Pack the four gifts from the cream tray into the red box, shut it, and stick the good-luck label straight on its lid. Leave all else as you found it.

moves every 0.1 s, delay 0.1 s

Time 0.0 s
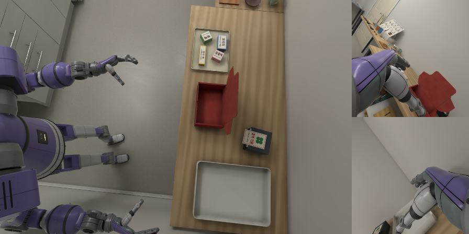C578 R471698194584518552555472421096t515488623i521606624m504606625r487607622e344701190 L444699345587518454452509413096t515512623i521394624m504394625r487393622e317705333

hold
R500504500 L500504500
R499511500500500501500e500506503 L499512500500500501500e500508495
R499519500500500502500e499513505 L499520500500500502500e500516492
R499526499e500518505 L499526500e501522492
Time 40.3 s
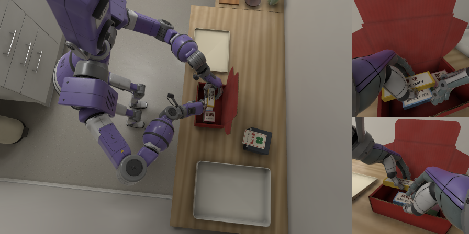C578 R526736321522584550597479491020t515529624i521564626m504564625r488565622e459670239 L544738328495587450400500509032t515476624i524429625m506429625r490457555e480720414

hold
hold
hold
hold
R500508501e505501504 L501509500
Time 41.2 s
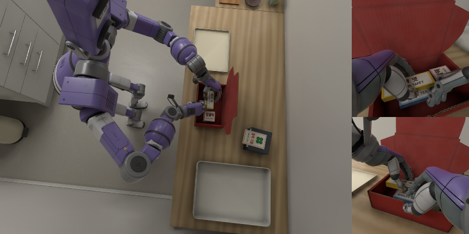C578 R526743321522584549597479491020t515529624i521564626m504564625r488565622e462671241 L545745327495587450400500509032t515476624i524429625m506429625r490457555e479722413

R501519502e510504508 L500516500
R501511501 L500508500
L500503500
R500500500
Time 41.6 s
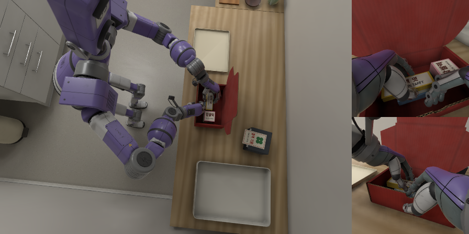C578 R527749322522584549597479491020t515529624i521564626m504564625r488565622e466673244 L545751327495586450400500509032t515476624i524429625m506429625r490457555e477725412

Rt500503500i500496500m500497500r500497500 Lt501493499i499504500m500504499
Rt500505500i500493500m500495500r500495500 Lt500498500i500501500m500501500
Rt500505500m500495500r500495500 Lt500501500i500499500m500499500
Rt500505500i500493499m500495500r500495500 Lt500501500i500498500
Rt500504500i500493500m500495500r500495500 Lt500502500i500498500m500498500
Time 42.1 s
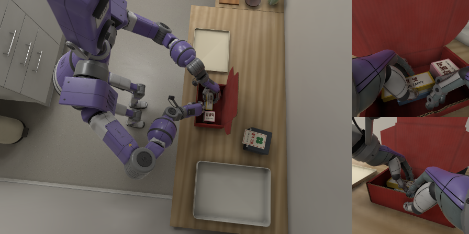C578 R527749322522584549597479491011t515533624i521558626m504560625r488561622e466673244 L545751327495586450400500509033t515477624i524428625m506428625r490457555e477725412

Rt500505500i500494500m500495500r500495500 Lt500502500i500497500m500497500
Rt500505500m500495500r500494500 Lt500504500i500496500m500496500
Rt500501500i500495499m500499500r500494500 Lt500504500i500498500r500501504
Rt500505498i500493498m500500499r500492500 Lt500504500i500499500m500498500r500501505
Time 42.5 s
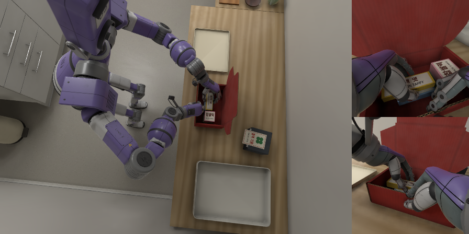C578 R527749322522584549597479491001t515537625i521553627m504554626r488554622e466673244 L545751327495586450400500509039t515480624i524425625m506425625r490457555e477725412

Rt500509496i499491497m500499499 Li500499500r500501505
Rt501512495i499490496r500497499 Lm500499500r500501505
R499502500m500498499r501497498 Lr500501505
R500504500t501513496m500498499r501497498 Lr500501504
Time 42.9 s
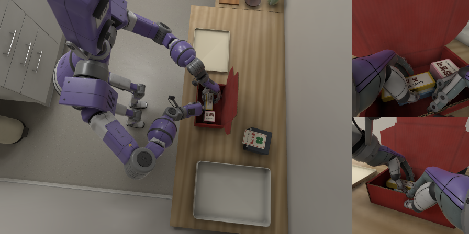C578 R527749322522584549597479491000t515538624i521552626m504553625r487549623e466673244 L545751327495586450400500509045t514483624i524423625m506423625r490459562e477725412

R500505500
R500505500t500512497r500498499
R500505500 Lr500500501
hold
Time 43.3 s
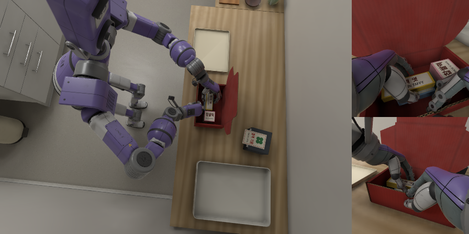C578 R527750322523584549597479491000t516538624i522552626m504552624r487549622e466674244 L545751327495586450400500509045t514483624i524423625m506423625r490460565e477725412

hold
Rt501521491i498484494m500496498r501495498 L500486500
Rt503533482i497477489m501493496r502494497 L500471502t501497500i500502500m500503500
Rt504539477i494473486m501491495r502493496 L502463513498498500500t501495500i500504500m500505500
L504465527495496500500i500504500m500505500
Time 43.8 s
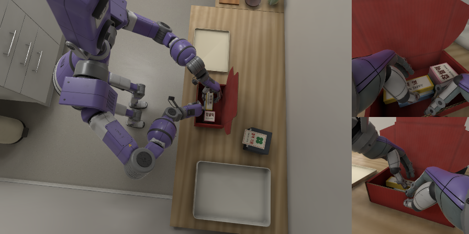C578 R527750322523584550597479491000t518539624i526551626m504551624r487549622e466674244 L545745327496586450400500509044t515483624i524423625m506423625r490460566e478723413

Rt503537478 L508473542493493500500t500496500i500504500m500505500
L509483551491492500500t500496500i500504500
L510489554490491501500t500491499i500504500m500504499r500500499e481498541
L511490555490491500500t500499500i500501500m500501500r500501500e481495540
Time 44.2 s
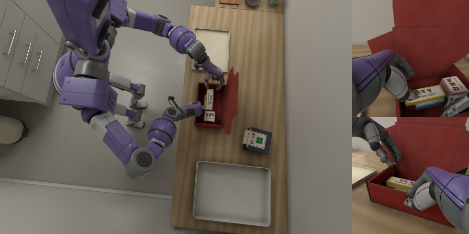C578 R527750322523584550597479491000t517540624i522552626m505551624r488549622e466674244 L547733343501581442400501500033t515478624i524429625m506430625r490460566e475722425

L516489552491491500500t500492498i500503499m500505499r500500499
L522488545491492500500t500503500i500500501m500499500r500500501
L535486527494495500500i500500501
L542488508m500497501
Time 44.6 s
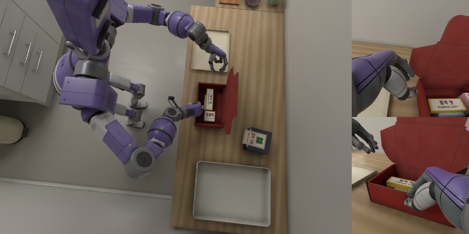C578 R527750322523584550597479491000t517540624i522552626m505551624r488549622e466674244 L553728364509572432401500487024t515471623i524432625m506433624r490460566e469719438

L534496487499499500500t500502501
L515507474
L495509476500498500500r500500499
L481506487501496500500
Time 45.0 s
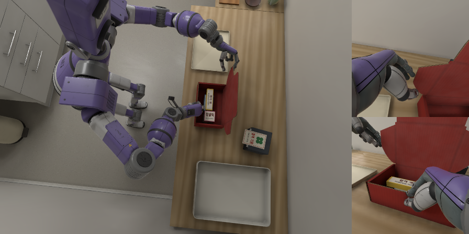C578 R527750322523584550597479491000t517540624i522552626m505551624r488549622e466674244 L566726362510570430401500485030t515476624i524431626m506430625r490460567e476717431

Rt502536479i496472485 L473505493501494500500
L470504492500493500500m500501500
L473503486500492500500
L476502479500492500500i500501499m500503499
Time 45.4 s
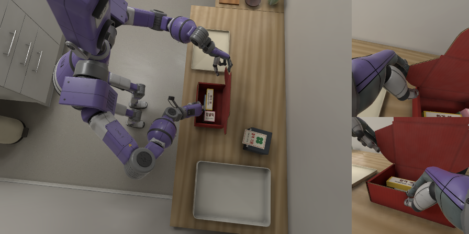C578 R527750322523584550597479491000t517540624i522552626m505551624r488549622e466674244 L557728358516571431403500477032t515476625i524430626m506428626r490460566e471722431

L482501474500492500500m500503499
L488500469499492500500i500504499m500501500e503509473
L496500467500492500500
L502501467500493500500i500505499m500499500
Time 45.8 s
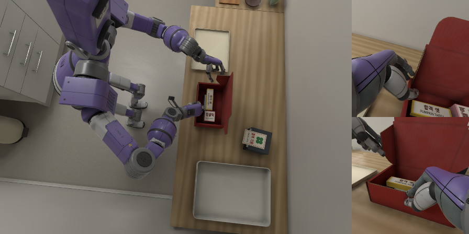C578 R527750322523584550597479491000t517540624i522552626m505551624r488549622e466674244 L549728349525571434406500465031t515476625i523427626m506432625r490460566e469728423

L507503469500493501500i500505499
L513503471500493500500
L518502478500494500500i501501500
L522501484500496500500e516488484
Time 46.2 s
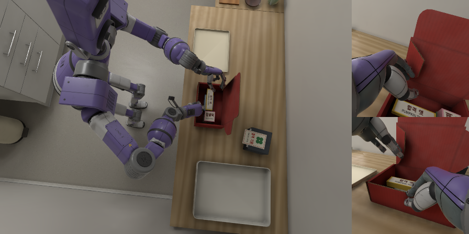C578 R527750322523584550597479491000t517540624i522552626m505551624r488549622e466674244 L552729336532571437411500454029t515476625i523433624m506431625r490460566e473729408

L524501489i501499501e519483493
L523500493500499500500i501498501e516485494
L515500496500499500500i500497501e508492495
hold
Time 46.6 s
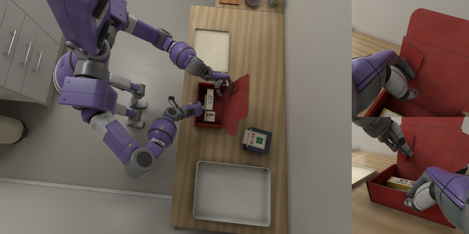C578 R527750322523584550597479491000t517540623i522552626m505551624r488549622e466674244 L562729331535571438413500451028t515476625i524434625m506432625r490460566e479724403

Li500496501
L499500501m501498501
L490500506500502500500i500495501
L480500512500504500500
